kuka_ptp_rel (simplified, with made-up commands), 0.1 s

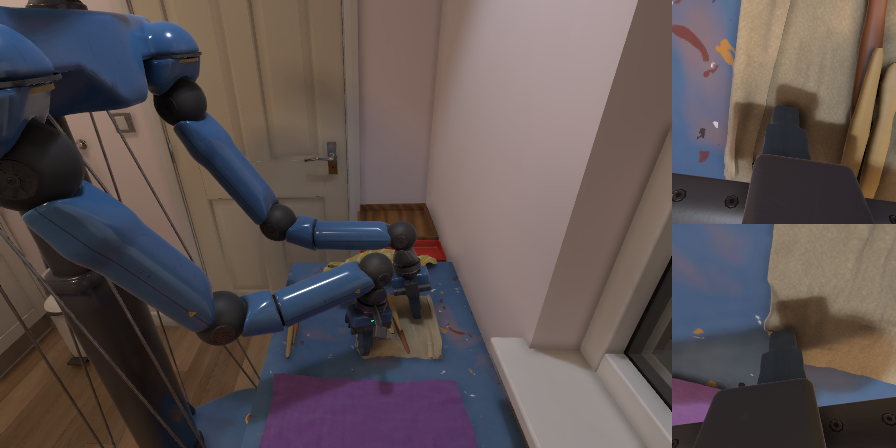R joints -25 22 76 0 -106 -86, 495 -21 835, -12 -5 -99, 92 36 -13, 0. L joints -9 27 67 8 -81 -82, 636 98 836, 20 -17 -97, -98 0 -21, 0. Torso joints 708. Base. Camera 494 -612 1504, -7 87 -48, 100 6 -5

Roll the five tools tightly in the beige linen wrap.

R: PTP_REL {A1 0.03, A2 -1.06, A3 1.63, A4 0.00, A5 -0.56, A6 -0.03}
R: GRIP(2.8)
L: GRIP(2.6)
